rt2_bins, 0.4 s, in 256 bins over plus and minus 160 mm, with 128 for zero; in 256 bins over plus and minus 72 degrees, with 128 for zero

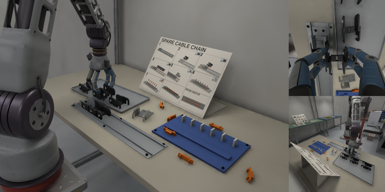R 704 243 931, 1 0 -100, 100 6 1, 50, tips 18 -33 146, 18 33 146, -18 33 146, -18 -33 146. Base. Camera 154 -574 1341, 64 64 -42, 71 -70 3

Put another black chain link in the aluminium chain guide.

0 87 59 126 128 128 125 184 128 128 128 128 128 128 128 128 128 128 128 128 128 128 128
